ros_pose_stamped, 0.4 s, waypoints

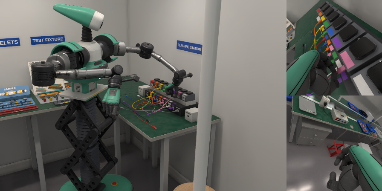R 377 -359 251, 0 0 -100, 26 -97 0, 8, tips 18 30 107, 18 64 108, 6 44 74, -10 40 66, -21 39 60. L 448 392 110, 8 0 -100, 79 -61 6, 0, tips 17 -40 107, 19 -53 109, 7 -45 63, -10 -43 56, -22 -42 51. Base. Camera 935 -1410 763, -35 88 -32, 93 37 0
right_pose: {position: {x: 0.3765, y: -0.3591, z: 0.2507}, orientation: {x: 0.991, y: 0.132, z: 0.000, w: 0.001}}
right_gripper: {position: 0.0084}
right_thumb: {thumb_x: 0.0176, thumb_y: 0.0303, thumb_z: 0.1066}
right_index: {index_x: 0.0176, index_y: 0.0637, index_z: 0.1080}
right_middle: {middle_x: 0.0065, middle_y: 0.0436, middle_z: 0.0742}
right_ring: {ring_x: -0.0099, ring_y: 0.0401, ring_z: 0.0664}
right_little: {little_x: -0.0211, little_y: 0.0394, little_z: 0.0599}
left_pose: {position: {x: 0.4476, y: 0.3924, z: 0.1100}, orientation: {x: 0.898, y: 0.439, z: 0.035, w: 0.016}}
left_gripper: {position: 0.0000}
left_thumb: {thumb_x: 0.0172, thumb_y: -0.0401, thumb_z: 0.1067}
left_index: {index_x: 0.0188, index_y: -0.0534, index_z: 0.1087}
left_middle: {middle_x: 0.0069, middle_y: -0.0453, middle_z: 0.0631}
left_ring: {ring_x: -0.0104, ring_y: -0.0433, ring_z: 0.0558}
left_little: {little_x: -0.0223, little_y: -0.0416, little_z: 0.0506}
base: {forward: 0.0000, left: 0.0000, turn_left: 0.000}

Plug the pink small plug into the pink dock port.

right_pose: {position: {x: 0.3767, y: -0.3587, z: 0.2508}, orientation: {x: 0.991, y: 0.132, z: -0.001, w: 0.001}}
right_gripper: {position: 0.0083}
right_thumb: {thumb_x: 0.0175, thumb_y: 0.0302, thumb_z: 0.1066}
right_index: {index_x: 0.0174, index_y: 0.0634, index_z: 0.1079}
right_middle: {middle_x: 0.0065, middle_y: 0.0437, middle_z: 0.0744}
right_little: {little_x: -0.0208, little_y: 0.0394, little_z: 0.0600}
left_pose: {position: {x: 0.4538, y: 0.4005, z: 0.1101}, orientation: {x: 0.898, y: 0.439, z: 0.036, w: 0.016}}
left_gripper: {position: 0.0001}
left_thumb: {thumb_x: 0.0221, thumb_y: -0.0639, thumb_z: 0.0886}
left_index: {index_x: 0.0248, index_y: -0.0312, index_z: 0.0897}
left_middle: {middle_x: 0.0069, middle_y: -0.0453, middle_z: 0.0630}
left_ring: {ring_x: -0.0105, ring_y: -0.0435, ring_z: 0.0556}
left_little: {little_x: -0.0219, little_y: -0.0416, little_z: 0.0505}
base: {forward: -0.0002, left: -0.0002, turn_left: 0.000}
